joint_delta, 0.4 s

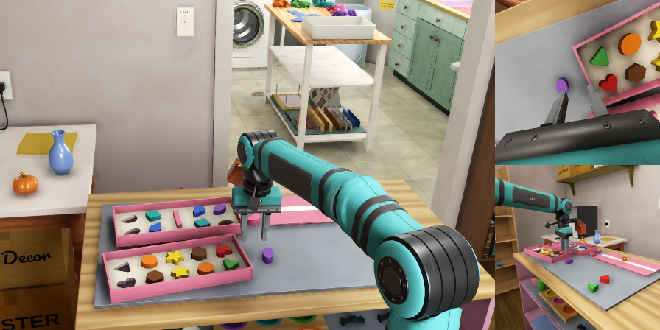R joints -22 3 96 0 80 18, 643 240 82, 0 1 -100, -8 100 1, 37. Base. Camera -559 338 852, 90 -5 -44, -4 -100 4

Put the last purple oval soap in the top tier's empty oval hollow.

R533495529497476467500 B500500500
